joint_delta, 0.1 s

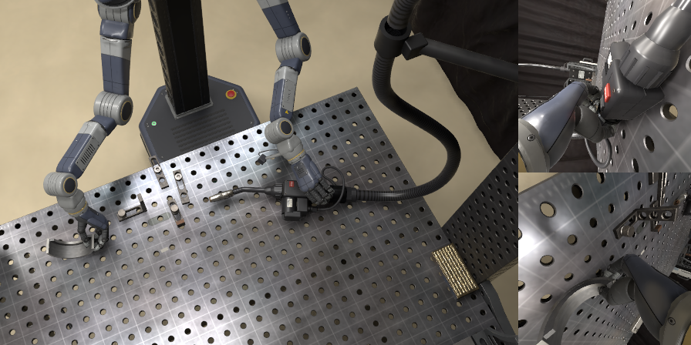R joints 35 50 13 50 16 -84 -148, 578 -543 885, 53 -47 -71, 10 86 -50, 0, tips 16 42 122, 22 58 126, 5 57 124, -12 55 121, -28 54 110. L joints 9 44 -51 57 -24 -53 25, 707 155 884, 37 55 -74, -92 32 -23, 49, tips 15 -16 124, 22 -80 125, 4 -81 126, -12 -75 122, -28 -74 110. Torso joints 621. Camera 1276 -364 2668, -36 19 -91, 41 91 3

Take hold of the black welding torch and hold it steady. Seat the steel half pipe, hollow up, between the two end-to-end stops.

R500452499581516451479499t502526486i498479490m500491495r500496499l500500500 L500499500500500498502485t502476495i499517497m500512498r500503500l500500500
